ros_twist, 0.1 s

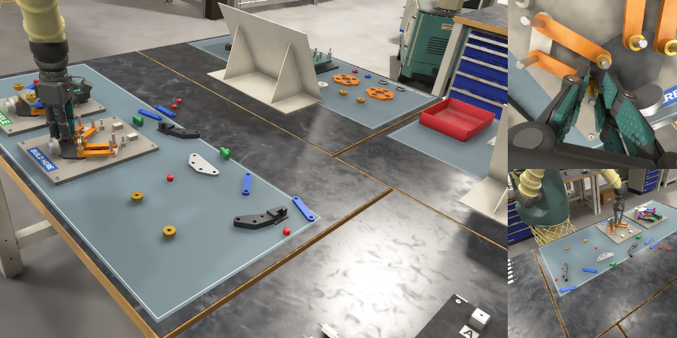R 691 57 49, 0 0 -100, -98 -21 0, 19. Base. Camera -188 -677 648, 82 19 -54, 28 -95 9

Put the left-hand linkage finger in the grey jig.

twist: {linear: {x: 0.002, y: 0.000, z: 0.063}, angular: {x: 0.00, y: 0.00, z: 0.00}}
gripper: {position: 0.019}
cmd_vel: {linear: {x: 0.000, y: 0.000}, angular: {z: 0.00}}
